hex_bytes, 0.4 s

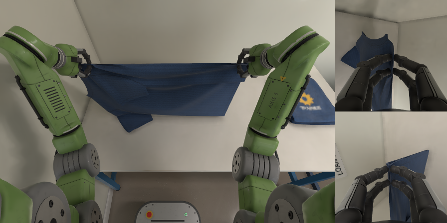R 286 400 483, -1 73 69, 0 69 -73, 2, tips 18 -12 146, 18 6 143, -18 7 143, -18 -9 145. L -311 399 482, 0 73 69, 0 -69 73, 0, tips 18 10 145, 18 -6 143, -18 -6 143, -18 9 145. Base. Head 0 56. Camera 784, 0 83 56, 100 0 0

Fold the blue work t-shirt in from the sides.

802792A1E75080A7F0FFF80080080080080080080080080080080080080186CA19891811809FFF800800800800800800800800800800800800800800800800800
